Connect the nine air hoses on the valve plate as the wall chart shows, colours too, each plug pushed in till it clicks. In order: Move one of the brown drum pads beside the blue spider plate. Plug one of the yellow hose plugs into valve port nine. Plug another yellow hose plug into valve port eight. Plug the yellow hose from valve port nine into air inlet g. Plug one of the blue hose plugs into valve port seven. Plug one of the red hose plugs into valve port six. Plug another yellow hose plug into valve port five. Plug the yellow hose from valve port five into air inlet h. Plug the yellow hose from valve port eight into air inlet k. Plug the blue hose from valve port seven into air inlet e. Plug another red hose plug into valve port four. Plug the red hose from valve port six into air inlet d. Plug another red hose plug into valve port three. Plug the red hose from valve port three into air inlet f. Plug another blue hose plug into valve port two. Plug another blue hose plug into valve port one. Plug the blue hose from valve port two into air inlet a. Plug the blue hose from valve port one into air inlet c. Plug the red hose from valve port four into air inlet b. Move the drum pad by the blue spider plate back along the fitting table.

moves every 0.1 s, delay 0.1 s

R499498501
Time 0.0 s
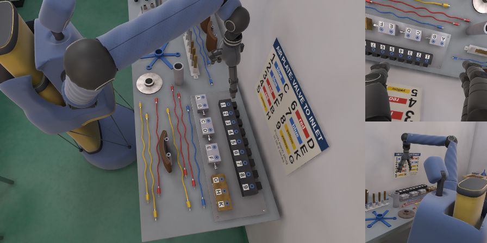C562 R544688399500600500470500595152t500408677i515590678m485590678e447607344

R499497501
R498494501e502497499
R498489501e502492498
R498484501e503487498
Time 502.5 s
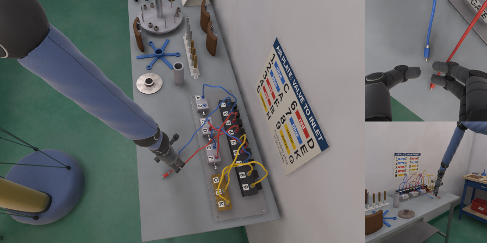C562 R487750332509599510575500434020t500478659i515521660m485521661e429564329

R514512519504501496500
R514510518504501496500
R510509513503500497500
R506508507
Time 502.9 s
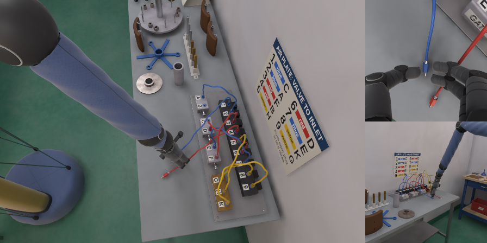C562 R494756340514598515574500433020t500478659i515521660m485521661e431572330

R502508504
R500508503
R500507501
R500505500
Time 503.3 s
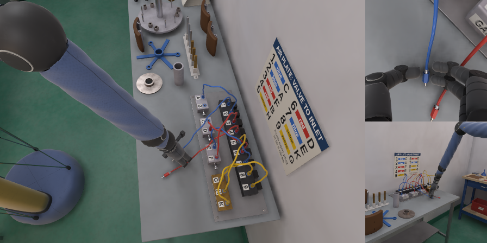C562 R496760342515598516574500433020t500478659i515521660m485521661e431575331

R499502500
hold
R498499500
hold
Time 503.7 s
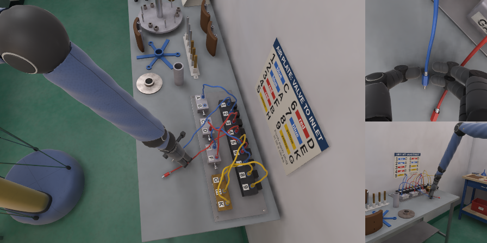C562 R496762342515598516574500433020t500478659i515521660m485521660e432577331

hold
Rm500500499
hold
R498498500
hold
Rm500500501
hold
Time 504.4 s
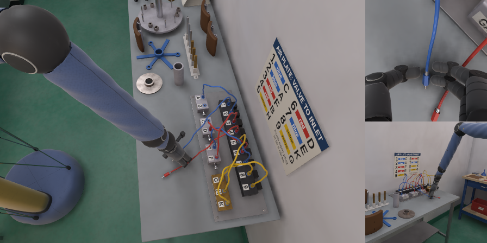C562 R496762342515598516574500433020t500478659i515521660m485521660e432577331

hold
R499497500
R500496500t500504500i500496500m500496500
Rt500505500i500495500m500495500
Rm500495500
Rt500504500i500495500m500495500
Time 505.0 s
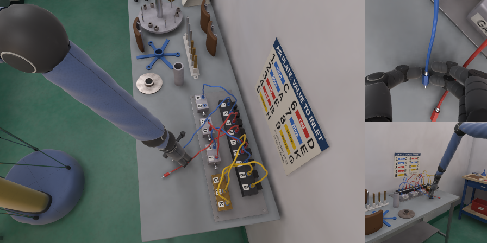C562 R496761342515598516574500433014t500481659i515518660m485518660e431576331

Rt500503500i500495500m500495500
Rt500499499i500495500m500499499
Rt500498499i500495500
Ri500495500
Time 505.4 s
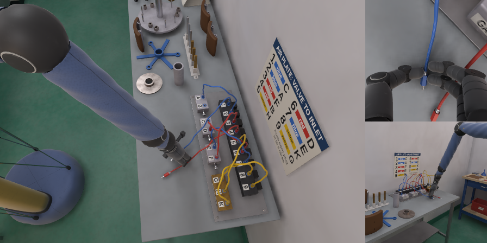C562 R496761342515598516574500433006t500484659i515512660m485513660e431577331

Ri500495500m500501500
Ri500495500
Ri500495500
Rt500502500i500499499m500499500
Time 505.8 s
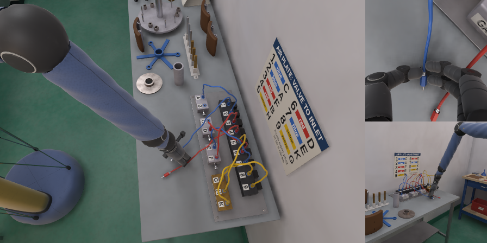C562 R496761342515598516574500433006t500482658i515507660m485514660e431577331

Rt500504499i500499498m500497499
R499496500t500505499
R499492500
R499488500i500498499e499499496
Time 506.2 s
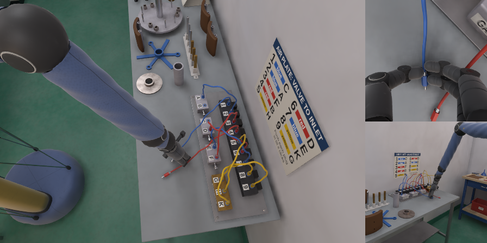C562 R496761342515598516574500433003t500484658i515506659m485513659e431576331

R499485500
R499482499t500503498i500497499m500497499
R499481499i500496499
R499487499t500504498
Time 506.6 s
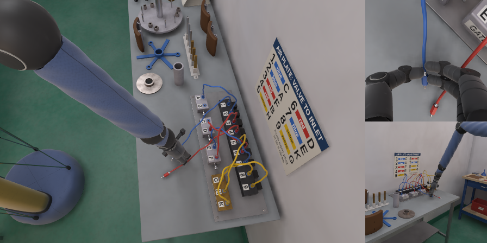C562 R496755343515598516574500433002t500485658i515506660m485513659e430571329

R499494500t500505498i500495498m500496499
hold
Rt500506497i500495497m500495498
Rt500507497i500494497
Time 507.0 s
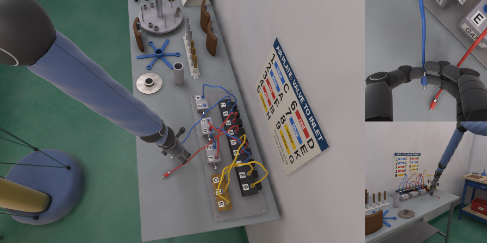C562 R496752342515598516574500433001t500485659i515506660m485512660e430568328

Rt500507496m500495497
R499490500502502497500t500508495i500493496m500494497
R499475502504506492500t500508495i500492496
R499464504505508488500t500509495m500493497
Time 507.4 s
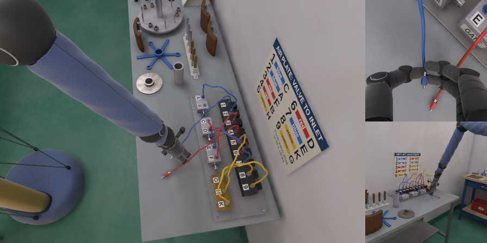C562 R496751343517597517573499432001t500486659i515506660m485511660e429567328

R499462507507509486500e491477486
R501467510508510484500i500491495e493486486
R503475514508510484500t500510494e496495490
R504482516508509484500m500493496e500505494
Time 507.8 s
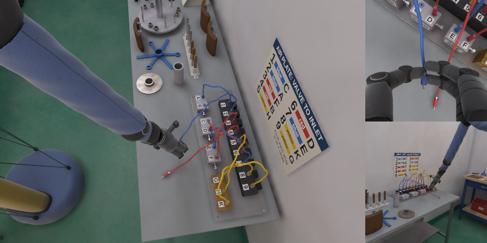C562 R497736346539589522562492422000t500486659i515505661m485511660e425554322

R505486519508509483500
R505487521508510483500
R505489522508510483500
R505491523507510483500
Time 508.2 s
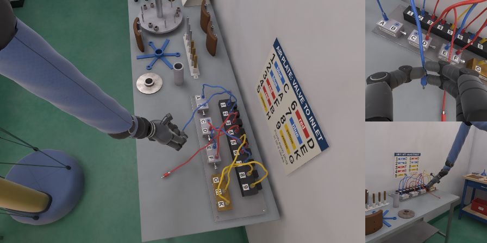C562 R500729354562575524548488413000t500486659i515505661m485511660e424555319

R506493524507511483500
R507495526506512483500
R508497528506512484500
R508499529505513485500
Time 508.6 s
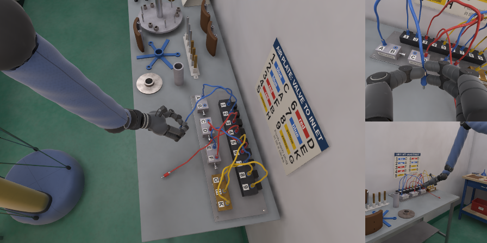C562 R504725365584552517527488404000t500486659i515505661m485511660e428568323

R509501529505515485500
R509502528504514486500
R509504526504513488500
R509504522503512489500
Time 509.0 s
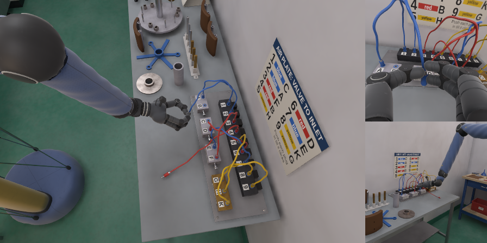C562 R509725376593536503507491401000t500486659i515505661m485511660e431580327

R509505517503510490500
R509506512502508492500
R509506509502507493500
R510506508502507492500
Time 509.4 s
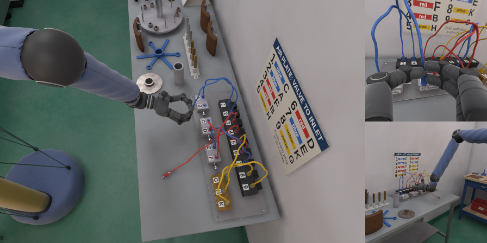C562 R513727383597522491491496400000t500486659i515505661m485511660e433594336

R514511505503507492500e500543540
R522518500503506491500
R528522493503506491500
R526519493502504494500
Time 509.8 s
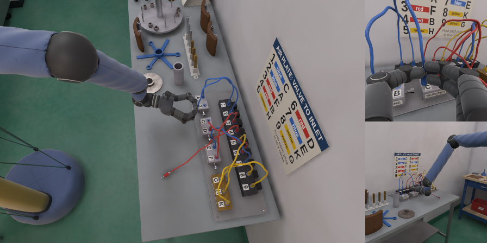C562 R520732385598511484483501401000t500486659i515505661m485511660e434608349

R523509493
R520504494
R513501496
R504500498500500500500
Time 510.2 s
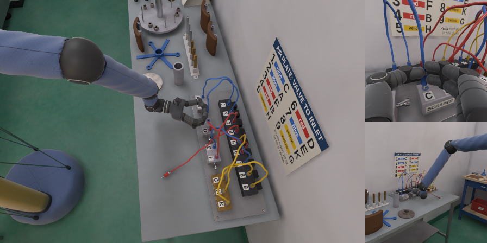C562 R532738382598506480480504402000t500486659i515505661m485511660e433617355

hold
hold
hold
R499498498
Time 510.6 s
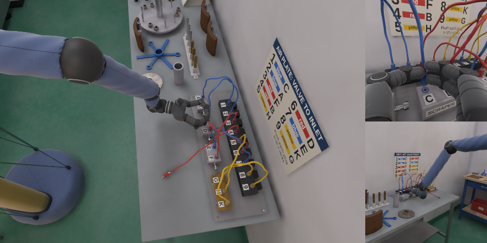C562 R532738382598506480480504402000t500486659i515505661m485511660e433617355

hold
R498500498498500499500
R498502498496501498500
R499502499
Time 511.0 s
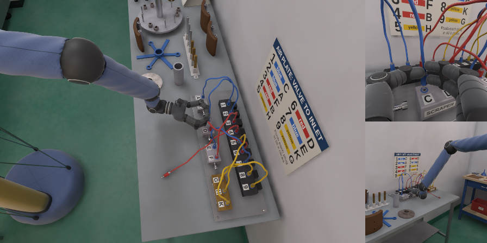C562 R532739381598505480480502402000t500486659i515505661m485511660e433618355

R500502499499500499500
R500501498
R499500498
R499500499
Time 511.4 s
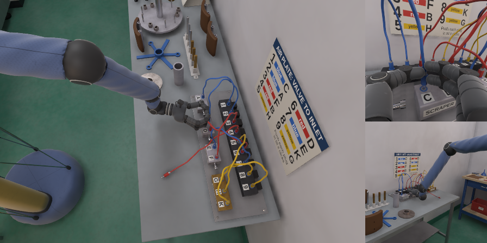C562 R533740381598503480480501402000t500486659i515505661m485511660e432621357

R499500499
R499500499
R499500499
R498501499
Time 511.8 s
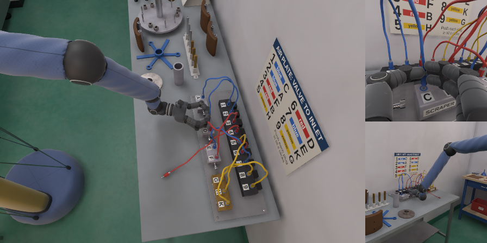C562 R533741381598503480480501402000t500486659i515505661m485511660e432621358

R498501499
hold
hold
R497497500
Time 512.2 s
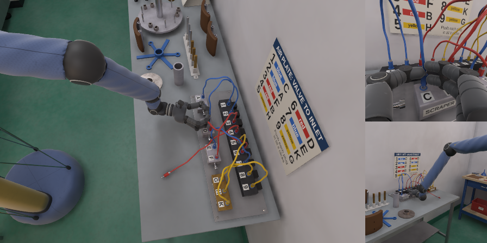C562 R533741381598503480480501402000t500486659i515505661m485511660e432622358

R496494500
R497491499
R497490499
R498492498
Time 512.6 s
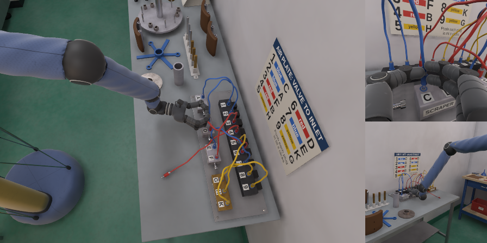C562 R533739381598503480480501402000t500486659i515505661m485511660e432620357

R498496499
hold
hold
R499500499500500499500
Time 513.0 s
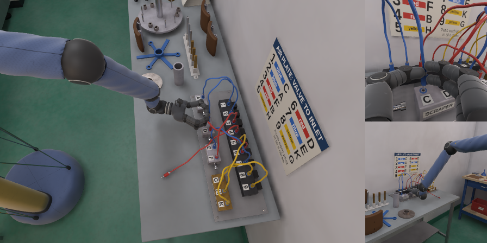C562 R532738381598503480480501402000t500486659i515505661m485511660e432619356

R499501500500500498500
R499502500
R500501499
R500500498
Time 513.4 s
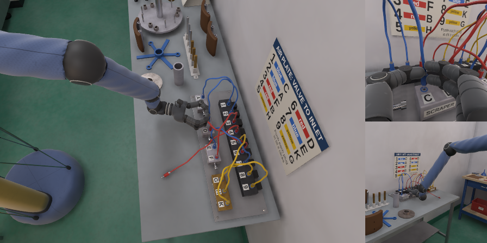C562 R533740381598501480480501402000t500486659i515505661m485511660e432621357

R500500498
R499501499
hold
R498500499
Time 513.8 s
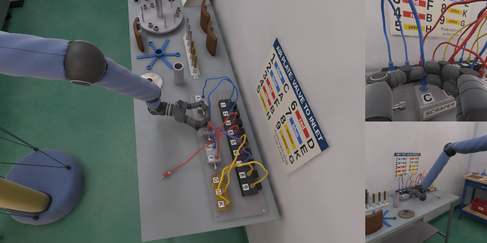C562 R533741381598501480480501402000t500486659i515505661m485511660e432622358

R498500499
R498501499
R498502499
hold
